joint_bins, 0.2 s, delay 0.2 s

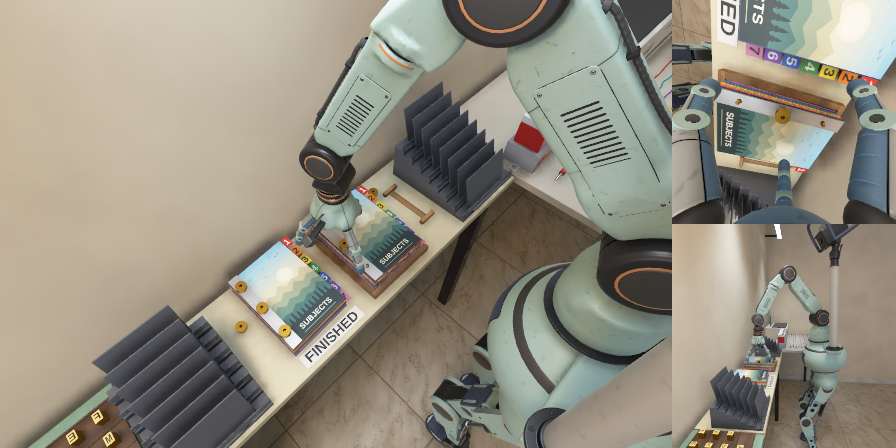R joints -20 32 116 -3 29 36, 410 156 105, -1 0 -100, 97 -23 -1, 142, tips 0 -82 146, 71 41 146, -71 41 147. Torso joints 316. Base. Camera 59 434 803, 45 -35 -82, -68 -73 -6

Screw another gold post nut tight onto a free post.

124 130 122 129 136 108 255 128 128 128 128 128 128 128 128 128 128 128 128 128
